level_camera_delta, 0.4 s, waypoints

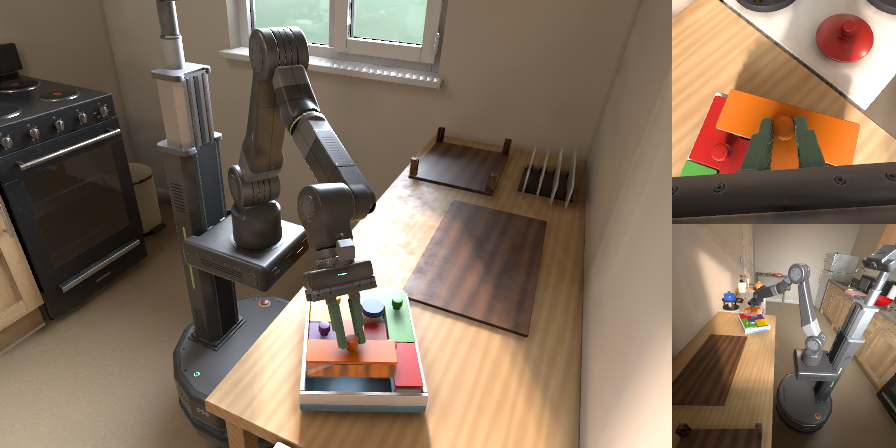R 40 552 541, 22 79 -58, -93 0 -36, 21. Base. Camera 1487, 1 52 85, 100 -3 0

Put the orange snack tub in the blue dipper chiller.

R500530500500500500479 B500500500
